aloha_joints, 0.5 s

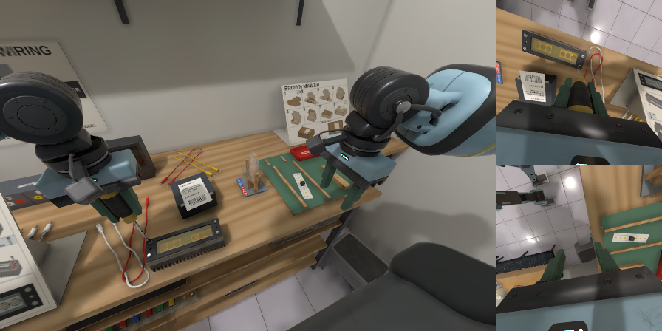R joints 133 71 -85 132 -72 101 -27, 354 -302 191, 0 0 -100, 100 -1 0, 55. L joints 137 33 -96 106 108 -90 77, 464 126 194, 0 -1 -100, -9 100 -1, 29. Torso joints 407. Base. Head -21 39. Camera 193 -31 473, 72 -28 -63, -36 -93 0
[2.392, 0.581, -1.671, 1.845, 1.884, -1.577, 1.344, 0.26, 2.321, 1.240, -1.485, 2.304, -1.254, 1.767, -0.464, 0.50, 0.407, 0.000, 0.000, 0.000, -0.368, 0.684]

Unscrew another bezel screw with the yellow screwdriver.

[2.481, 0.559, -1.779, 1.841, 1.935, -1.505, 2.418, 0.00, 2.326, 1.239, -1.482, 2.303, -1.250, 1.770, -0.464, 0.50, 0.405, 0.000, 0.000, 0.000, -0.369, 0.684]
